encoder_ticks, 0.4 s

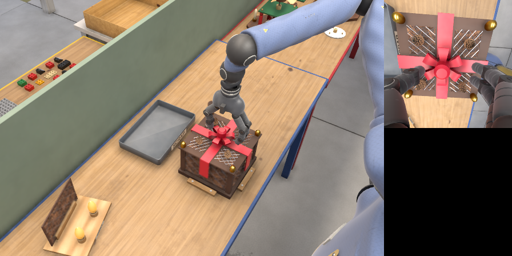R joints 128 50 -122 125 -75 18 -26, 619 -298 212, 0 0 -100, -99 -11 0, 95, tips 0 -59 177, 15 58 178, -15 58 178. Torso joints 636. Base. Camera 172 504 1161, 41 -56 -72, -79 -61 2
3503,2621,656,3470,1191,2252,1751,95,0,-59,177,15,58,178,-15,58,178,636,0,0,2048

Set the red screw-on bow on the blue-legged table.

3502,2618,656,3464,1191,2253,1748,67,0,-45,177,15,42,178,-15,42,178,636,0,0,2048
